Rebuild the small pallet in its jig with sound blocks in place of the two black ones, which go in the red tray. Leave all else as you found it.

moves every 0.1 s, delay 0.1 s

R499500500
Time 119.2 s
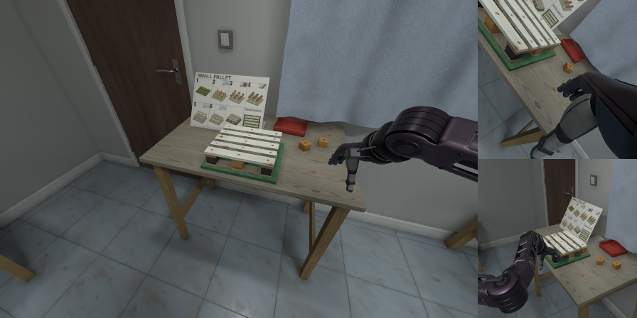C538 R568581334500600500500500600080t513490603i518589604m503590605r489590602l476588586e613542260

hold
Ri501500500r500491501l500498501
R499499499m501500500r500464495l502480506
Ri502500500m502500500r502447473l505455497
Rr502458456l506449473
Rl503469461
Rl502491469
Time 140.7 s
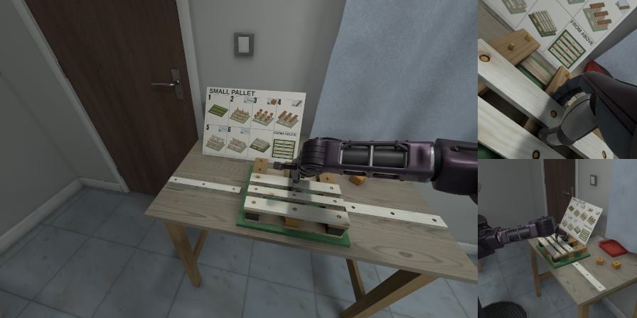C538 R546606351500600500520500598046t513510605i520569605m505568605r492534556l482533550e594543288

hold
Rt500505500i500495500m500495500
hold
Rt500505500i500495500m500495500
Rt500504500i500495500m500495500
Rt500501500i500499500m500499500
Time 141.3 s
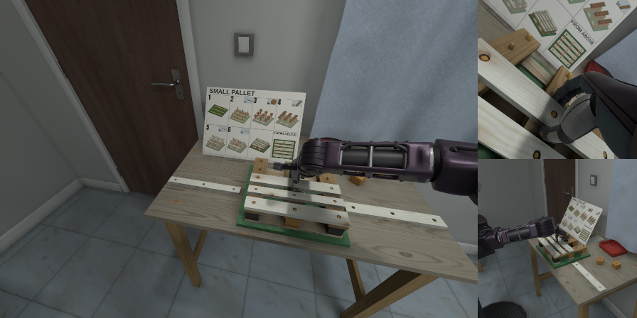C538 R546606351500600500520500598038t513513605i520564605m505564606r492534556l482533550e593543288

Rt500509499i500497500m500496499r500500499l500500499
Rt501517497i499493499m500493498r500500497l500500498
Rt502522495i499490498m500490497
R499498499t502520495l501500498
R499490499t502521494i499488497m500488496r500500498l501501498
R500478499t501521495r500500498
R505463498i499488498r500500498l500500498e504482490
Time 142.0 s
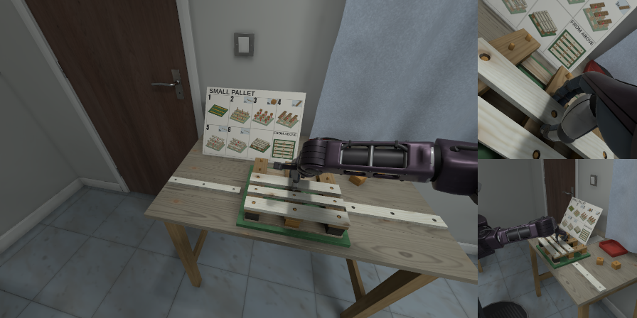C538 R546604351500600500520500598035t513516604i520563605m506563605r492534552l483533547e594541287

R512453497m499489497r500500498l500500498e508479484
R528458493e518486475
R544471490t502522494i499489498r500500498l500500498e527496467
R555486488
R558494487
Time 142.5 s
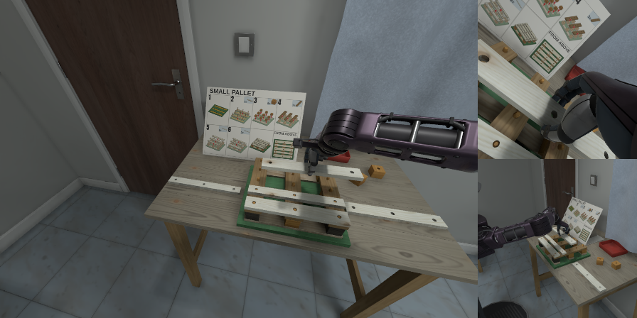C538 R560586349500600500520500598035t513515604i520563605m505563605r492534549l482534544e604536274

R558501487r499501499l500501499
R558505487
R558510487
R557513487
R556517488r500501499l500501500
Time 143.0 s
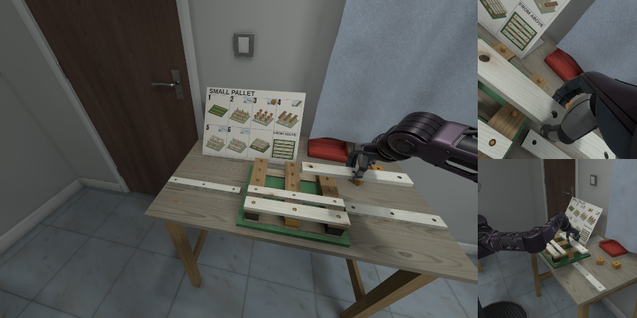C538 R589589342500600500520500598034t513515604i520563605m505563605r491535548l482534543e615547257

R555519488
R553524488
R550529489
R543537490
R535543492
